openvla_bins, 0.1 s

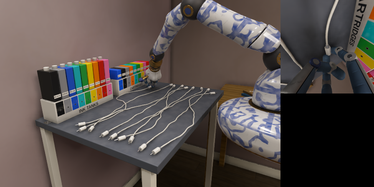R 66 -44 1223, -7 61 79, -16 -79 59, 20, tips 0 28 102, 15 8 151, -8 2 146. Base. Camera 352, -4 -95 -31

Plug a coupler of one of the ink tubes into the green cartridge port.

128 128 128 128 128 128 9 128 128 127 132 130 130 122 130 130 128 128 128
